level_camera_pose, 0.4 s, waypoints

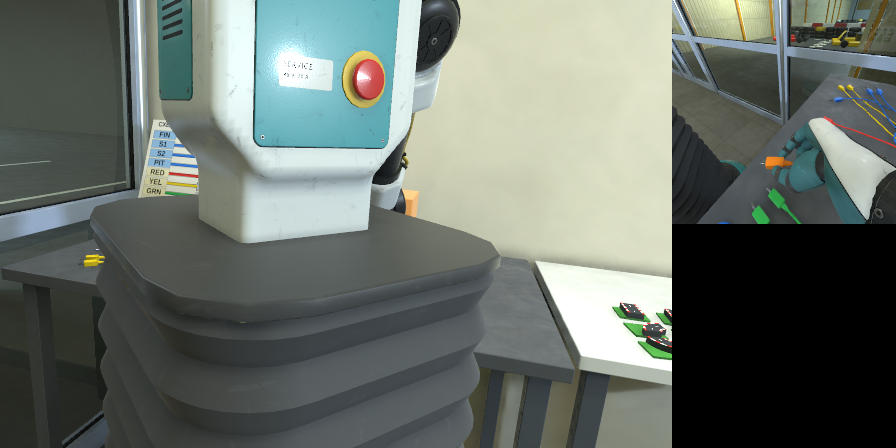R -143 310 971, 2 80 -60, -100 0 -2, 3, tips 16 34 124, 16 60 125, 7 45 63, -10 42 57, -22 41 52. Base. Camera 395, 1 23 97, 100 -6 0
R464577493502580440400500498003t500500500i500500500m500500500r500500500l500500500 B500500500

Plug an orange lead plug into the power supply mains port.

R468564495475581446409500542000t503527489i504474488r499500500
